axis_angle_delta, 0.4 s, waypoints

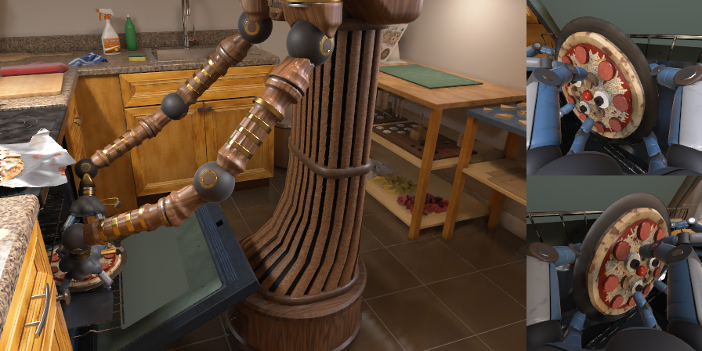R 776 -101 477, 10 57 -82, 72 53 46, 126, tips 0 -75 179, 71 0 179, 0 70 179, -76 -1 179. L 777 59 477, 10 -57 -81, -71 53 -46, 140, tips 0 84 178, 76 0 179, 0 -76 179, -87 2 178. Base. Camera 573 1289 1353, -29 -86 -43, -95 32 0

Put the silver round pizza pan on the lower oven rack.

right position: 0.1 -0.9 0.2; rotation: -0.72 0.67 0.16 1.4; gripper: 14.0; thumb: 0.0 -0.7 0.0; index: 0.9 0.0 0.0; middle: 0.0 1.0 0.0; ring: -0.6 0.2 0.0
left position: 0.0 0.9 0.2; rotation: 0.75 0.64 -0.16 1.3; gripper: 14.9; thumb: 0.0 0.1 0.1; index: 1.0 0.0 0.0; middle: 0.0 -0.9 0.0; ring: 0.2 -0.3 0.0
base: 0.0 0.0 0.0
